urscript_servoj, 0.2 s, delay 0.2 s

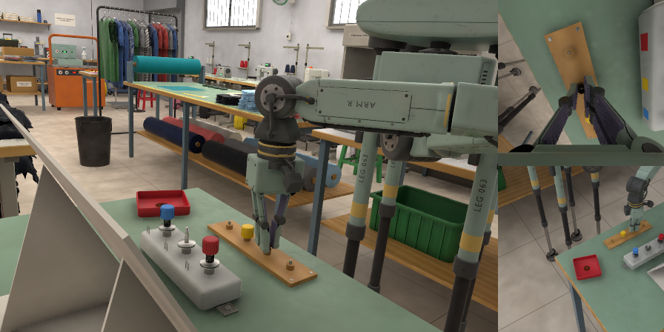R joints -47 104 83 126 75 88 -136, 591 -116 838, 0 0 -100, 84 -55 0, 10. Torso joints 580. Camera 1133 233 1143, -77 -58 -27, -61 79 7
servoj([-0.8212, 1.8123, 1.4441, 2.1930, 1.3036, 1.5302, -2.3709])
rq_move(234)
set_torso([0.580])

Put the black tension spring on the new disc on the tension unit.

servoj([-0.8230, 1.8242, 1.4227, 2.1857, 1.2815, 1.5420, -2.3665])
rq_move(240)
